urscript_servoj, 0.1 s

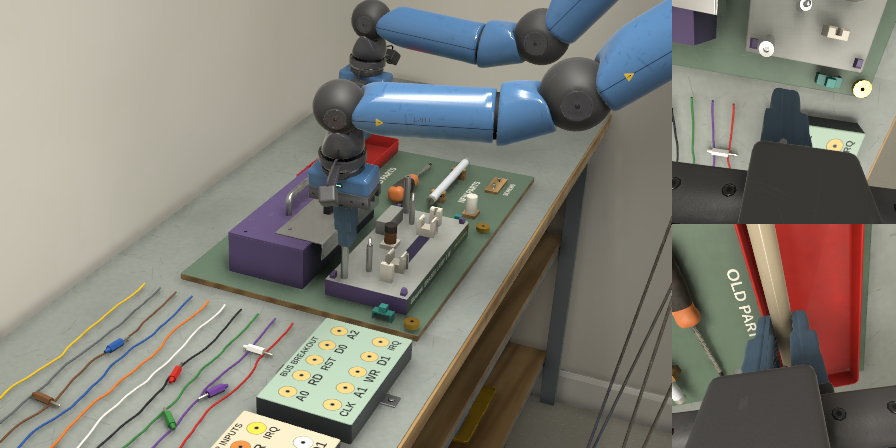R joints 28 30 64 0 -91 -88, 560 -477 111, 5 -3 -100, 86 -50 6, 15. L joints -15 44 45 10 -91 -104, 635 27 143, -9 -15 -98, -87 49 0, 0. Torso joints 819. Base. Camera 788 1435 873, -9 -89 -45, -100 8 2
servoj([0.4970, 0.5225, 1.1239, -0.0020, -1.5834, -1.5438]) # right
rq_move(215) # right
servoj([-0.2622, 0.7667, 0.7798, 0.1723, -1.5939, -1.8236]) # left
rq_move(255) # left
set_torso([0.819])
set_base([0.000, 0.000, 0.0000])

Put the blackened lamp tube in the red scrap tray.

servoj([0.5233, 0.5403, 1.0613, 0.0002, -1.5386, -1.5698]) # right
rq_move(222) # right
set_base([0.000, 0.000, -0.0003])
